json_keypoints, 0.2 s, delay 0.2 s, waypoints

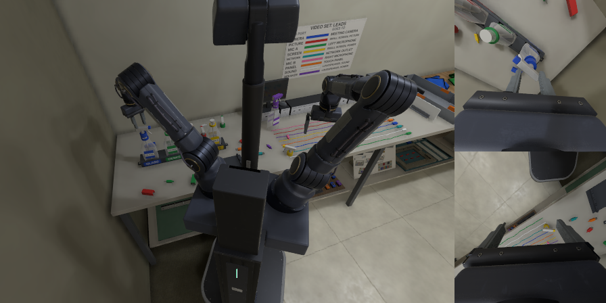R 332 -251 319, 0 0 -100, 0 100 0, 110. L 285 613 269, -1 0 -100, -87 48 1, 36. Base. Camera -536 -69 970, 70 20 -69, 24 -97 -3
{"right": {"points": [331.5, -251.3, 438.8, 331.5, -316.4, 318.9, 331.5, -186.4, 318.7]}, "left": {"points": [285.2, 612.7, 388.7, 260.0, 626.9, 268.9, 309.2, 599.6, 268.5]}, "base": [0.0, 0.0, 0.000]}

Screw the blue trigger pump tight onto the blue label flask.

{"right": {"points": [331.2, -251.7, 438.8, 331.3, -316.8, 318.9, 331.3, -186.8, 318.8]}, "left": {"points": [285.5, 612.4, 379.7, 257.1, 607.2, 259.9, 312.0, 619.4, 259.5]}, "base": [0.0, -0.3, 0.000]}
